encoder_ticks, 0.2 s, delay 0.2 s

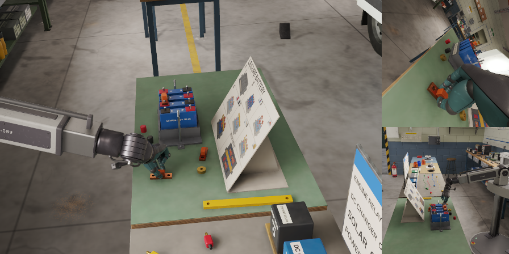R joints 34 76 71 47 -69 -117, 596 -211 24, 33 -8 -94, 46 88 8, 14, tips 15 31 122, 24 61 122, 6 61 123, -9 31 78, -18 32 70. Torso joints 701. Base. Camera 160 -1337 949, 38 76 -54, 88 -47 -5
2436,2913,71,2585,1257,719,14,15,31,122,24,61,122,6,61,123,-9,31,78,-18,32,70,701,0,0,2048

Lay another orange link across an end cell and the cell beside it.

2436,2913,71,2584,1257,720,0,17,51,115,22,53,120,5,51,119,-9,30,74,-17,31,67,701,0,0,2048
